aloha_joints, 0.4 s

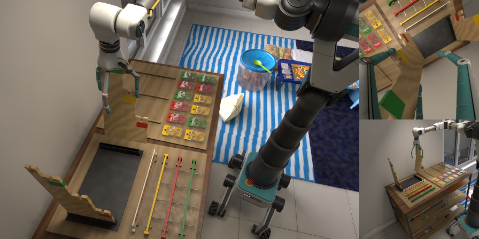R joints 57 98 -60 103 91 -80 51, 417 -649 362, 11 -3 -99, 72 -69 10, 135, tips 0 -79 200, 54 31 203, -69 41 200. Torso joints 534. Base. Camera 866 -193 1020, -57 -25 -79, -45 89 4
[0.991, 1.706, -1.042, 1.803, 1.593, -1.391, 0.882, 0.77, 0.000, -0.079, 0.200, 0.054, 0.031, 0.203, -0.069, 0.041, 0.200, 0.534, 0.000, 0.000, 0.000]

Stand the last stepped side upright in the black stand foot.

[0.991, 1.703, -1.042, 1.795, 1.594, -1.393, 0.877, 0.69, 0.001, -0.067, 0.201, 0.054, 0.031, 0.203, -0.056, 0.026, 0.202, 0.534, 0.003, -0.001, 0.002]
